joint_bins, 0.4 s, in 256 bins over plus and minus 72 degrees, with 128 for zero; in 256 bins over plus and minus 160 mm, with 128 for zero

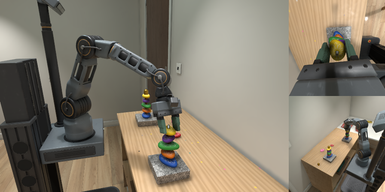R joints 37 19 97 -21 49 -123, 431 -344 992, 5 -37 -93, -99 -13 0, 44. Torso joints 436. Base. Camera 214 -891 1294, 21 93 -29, 97 -23 -2

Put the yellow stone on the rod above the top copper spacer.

128 128 128 128 128 128 161 128 128 128 128
